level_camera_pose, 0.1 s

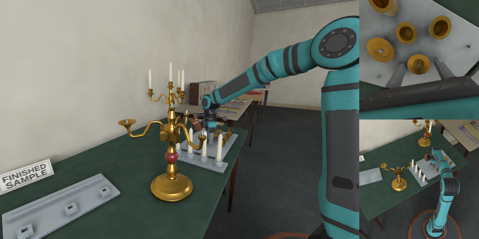R 174 379 892, 0 100 0, 11 0 -99, 73. Base. Camera 411, 0 28 96, 100 -1 0
R543595473500600500511500401073 B500500500

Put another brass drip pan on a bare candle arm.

R544595473500600500511500401015
